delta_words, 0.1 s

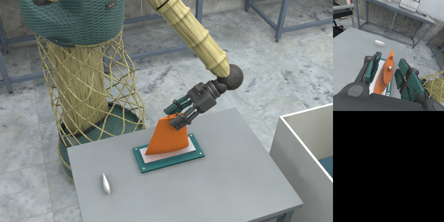R 29 930 981, -79 55 -26, -33 -2 94, 47. Camera 1104, 0 68 74, 100 0 0

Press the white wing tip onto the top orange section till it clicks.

R right 6 up 17 away 1 tipaway 0
